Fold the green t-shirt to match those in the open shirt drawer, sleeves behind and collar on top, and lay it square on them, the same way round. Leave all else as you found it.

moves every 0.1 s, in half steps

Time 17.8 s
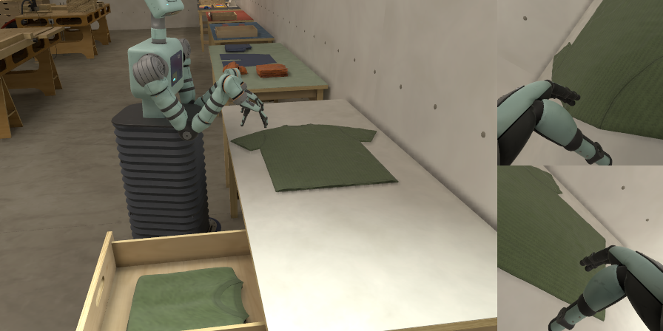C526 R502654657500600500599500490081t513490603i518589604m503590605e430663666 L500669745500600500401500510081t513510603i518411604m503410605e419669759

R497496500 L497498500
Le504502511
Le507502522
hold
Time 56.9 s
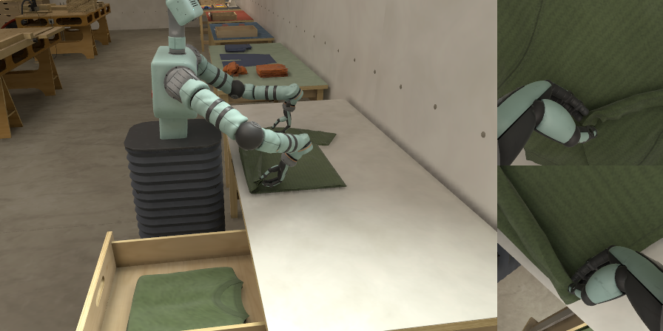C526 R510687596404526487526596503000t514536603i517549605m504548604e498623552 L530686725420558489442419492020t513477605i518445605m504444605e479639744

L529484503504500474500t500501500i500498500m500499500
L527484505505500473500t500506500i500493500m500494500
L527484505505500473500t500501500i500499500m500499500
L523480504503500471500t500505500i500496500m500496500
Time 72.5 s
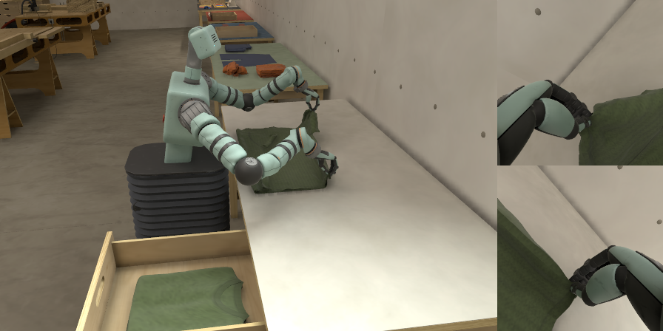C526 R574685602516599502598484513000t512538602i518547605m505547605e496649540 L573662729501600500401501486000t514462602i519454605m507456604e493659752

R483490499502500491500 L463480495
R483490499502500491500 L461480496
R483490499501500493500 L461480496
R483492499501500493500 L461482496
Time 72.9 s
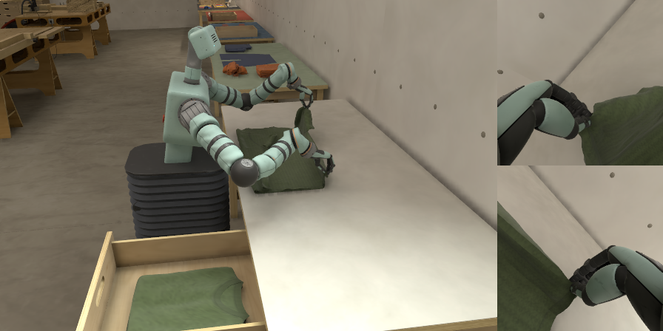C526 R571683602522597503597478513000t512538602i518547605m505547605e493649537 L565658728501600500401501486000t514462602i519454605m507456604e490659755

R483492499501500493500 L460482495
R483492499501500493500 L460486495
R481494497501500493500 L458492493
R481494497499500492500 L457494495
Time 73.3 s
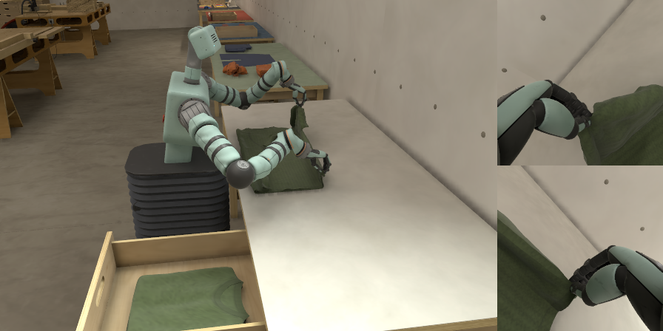C526 R567682601527596504595472513000t512538602i518547605m505547605e490650535 L556656726501600500401501486000t514462602i519454605m507456604e487658759

R483494499499500492500 L457494495
R481494497501500493500t505528482 L457494495
R481494497501500493500 L459494496
R483498499501500493500 L460498495
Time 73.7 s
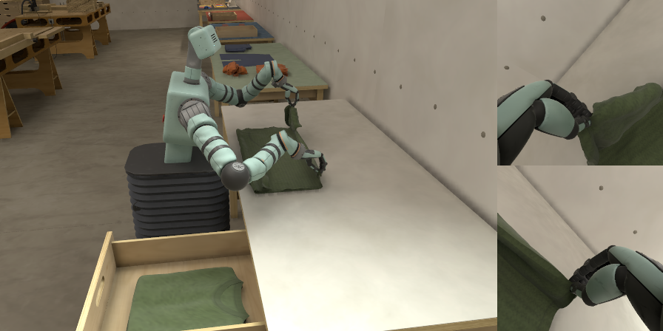C526 R564681601533594504593467513000t512538602i518547605m505547605e486650533 L547655725501600500401501486000t514462602i519454605m507456604e483657765

R483500499502500491500 L460504495e483502514
R484500497502500491500 L460506495e482504511
R483500499501500493500 L461506496e483500514
R483498499501500493500 L461504496e481498516
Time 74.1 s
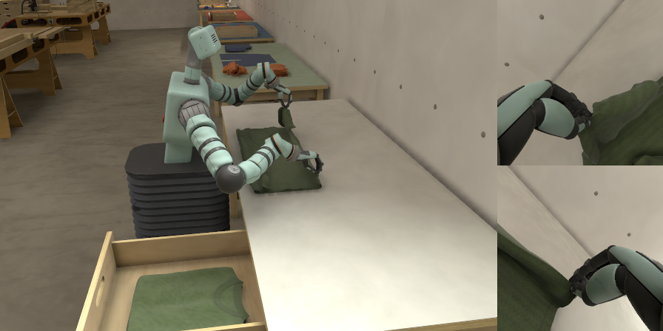C526 R561682600539592505591461512000t512538602i518547605m505546605e482652532 L539657724501600500401501486000t514462602i519454605m507456604e478657769

R484498497501500493500 L464504496e481498513
L479502498
R494498500 L491500498
hold
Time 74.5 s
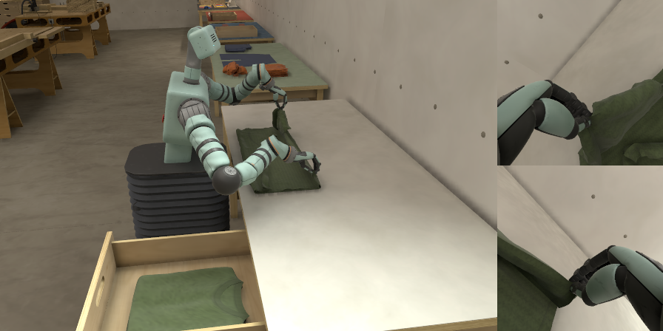C526 R559682600542591506590458512000t512538602i518547605m505546605e480653531 L534658724501600500401501486000t514462602i519454605m507456604e475656771

hold
hold
hold
hold
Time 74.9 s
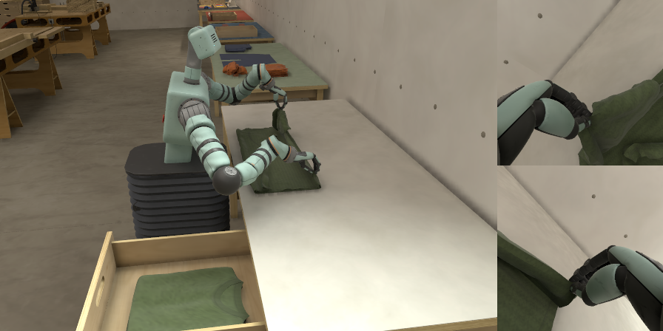C526 R559682600541591506590458512000t512538602i518547605m505546605e480653531 L534658723501600500401500486000t514462602i519454605m507456604e475656771

hold
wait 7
R499498502 L499496502
R500498503 L499496504 B500499500
R500498506 L498496506 B499497500
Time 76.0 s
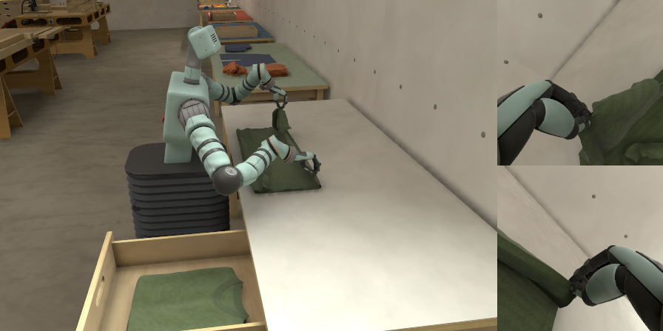C526 R559682600541591506590458512000t512538602i518547605m505546605e480653531 L534658724500600500401500487000t514462602i519454605m507456604e475656771

R499496507 L499496507 B498496500
R499496507 L501496508 B498495500
R501496511 L501496511 B498494500
R503496515 L501498514 B498493500
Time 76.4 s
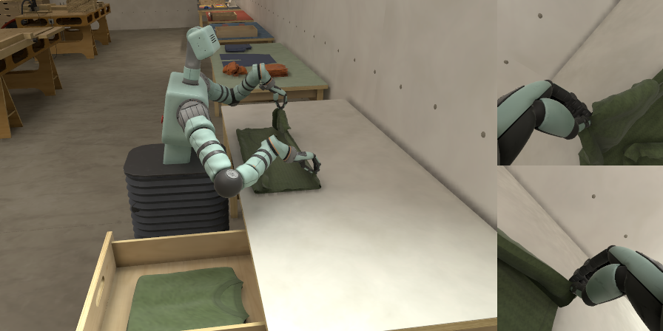C526 R559682600541591506590458512000t512538602i518547605m505546605e481655530 L534658724500600500401500486000t514462602i519454605m507456604e473657769

R504498517 L501498517 B497492500
R503498518 L503496518 B496491500
R502496520 L502496520e497514495 B496490500
R502496523 L502496523 B496489500
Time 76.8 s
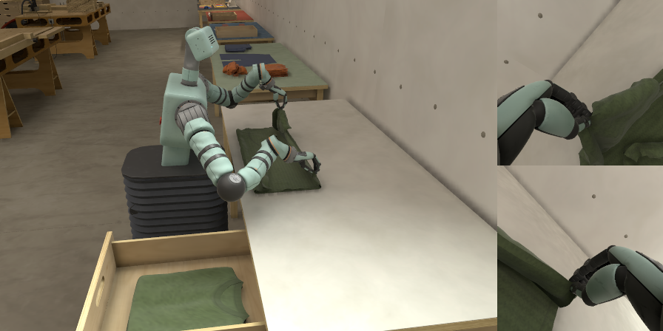C526 R559682600541591506590458512000t512538602i518547605m505546605e483658530 L534658724501600500401500487000t514462602i519454605m507456604e471659765

R505498525 L506498524 B496488500
R505498525 L505498525 B495487500
R505496528 L504496527 B495486500
R504496527 L504494527 B495486500
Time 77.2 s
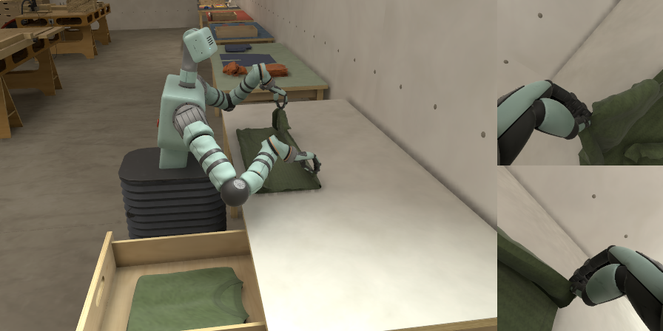C526 R559682600541591506590458512000t512538602i518547605m505546605e486662529 L534658724500600499401500487000t514462602i519454605m507456604e467661759

R505496528 L505496528e496512492 B495486500
R505496531 L505498531e498514490 B494485501
R505496531 L505498531e498512493 B494485501
R505498531 L505498531e498508496 B494485500
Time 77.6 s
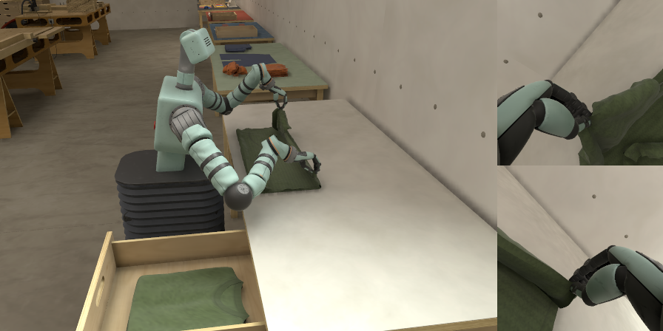C526 R559682600541591506590458512000t512538602i518547605m505546605e488666528 L534658724500600499401500486000t514462602i519454605m507456604e464663751

R507496532 L505496531e498506496 B495484500
R505496531 L505496531e501506496 B495484500
R505498531 L507496529e501506496 B494485500
R505498531 L505496531e501506496 B494485500
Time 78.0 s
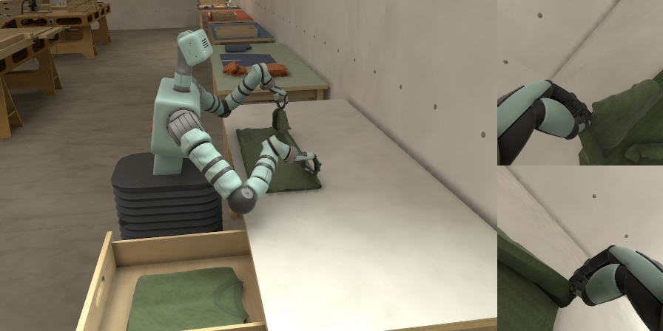C526 R559682600541591506590458512000t512538602i518546605m505546605e491669528 L534658724500600499401500486000t514462602i519454605m507456604e462664744

R504494529 L503496531e501504496 B494485500
R504496529 L504496529e504504495 B495486500
R505498528501500498500 L505496528 B495486500
R506498526 L506498526 B495487500
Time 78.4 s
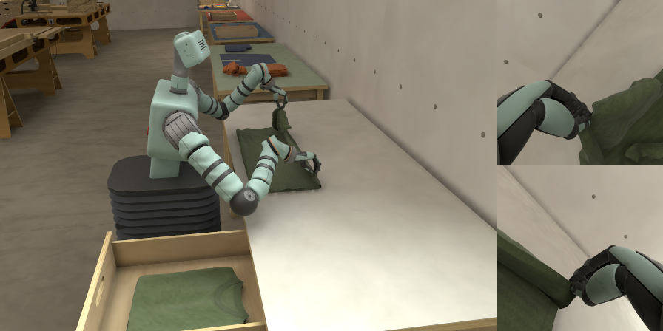C526 R559682600542591506590458512000t512538602i518546605m505546605e493671528 L534658724500600499401500486000t514462602i519454605m507456604e460665737

R505496525 L503496524 B495487500
R503496524 L502496523 B496488500
R502496520 L503496521 B496489500
R502498520 L504496520 B496490500
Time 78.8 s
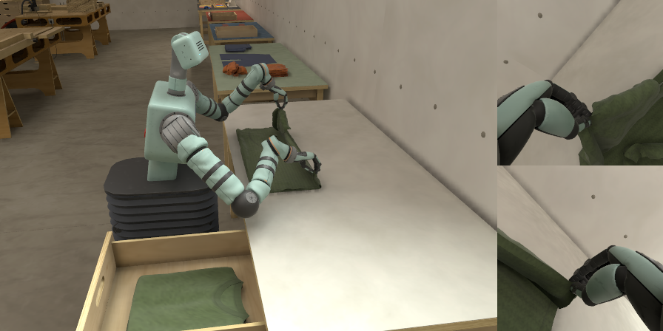C526 R559682600542591506590458512000t512538602i518547605m505546605e494672527 L534658724500600499401500486000t514462602i519454605m507456604e459665731

R503498518 L503496518 B496491500
R501496517 L500496516 B497492500
R501496514 L501496514e508502494 B498493500
R502496510 L501498511e509502492 B498494500
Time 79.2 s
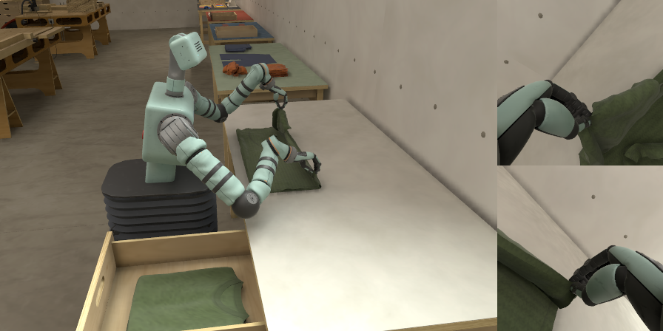C526 R559682600542591506590458512000t512538602i518546605m505546605e494673527 L534658724501600499401501486000t514462602i519454605m507456604e459665727

R502496507 L501498508 B498495500
R499496507 L499496504 B499496500
L497496503
R499498502 L499496502 B499499501
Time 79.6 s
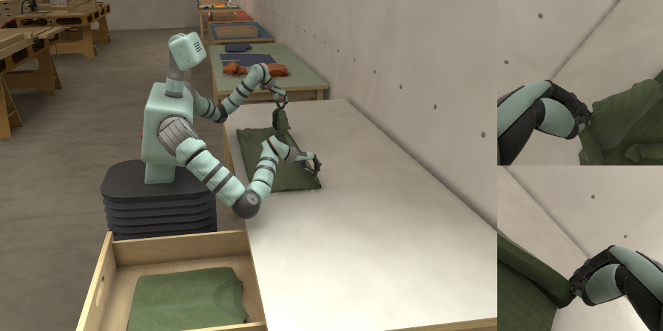C526 R559682600542591506590458512000t512538602i518546605m505546605e495673527 L534658724501600500401501486000t514462602i519454605m507456604e458665725

hold
hold
hold
hold
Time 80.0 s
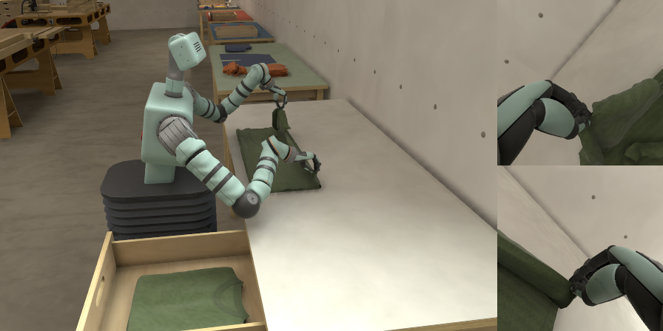C526 R559682601542591506590458512000t512538602i518546605m505546605e494673527 L534658724501600500401501486000t514462602i519454605m507456604e458665725

hold
hold
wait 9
R493498496 L481504494501500496500
R485500496500500497500 L464514493502500494500
